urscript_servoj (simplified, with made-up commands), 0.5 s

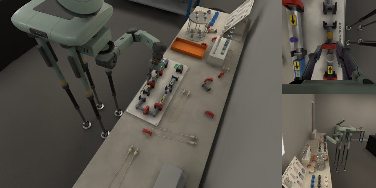R joints -92 83 73 133 70 98 51, 523 97 98, -3 -28 -96, -100 8 0, 42. Torso joints 618. Base. Camera 805 -709 1080, -25 53 -81, 91 41 -1
servoj([-1.6044, 1.4411, 1.2670, 2.3127, 1.2272, 1.7141, 0.8950])
rq_move(165)
set_torso([0.618])
set_base([0.000, 0.000, 0.0000])

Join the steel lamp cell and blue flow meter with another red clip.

servoj([-1.2846, 1.6085, 1.3185, 2.0759, 1.3259, 1.6314, 0.5120])
set_base([0.000, 0.000, -0.0001])
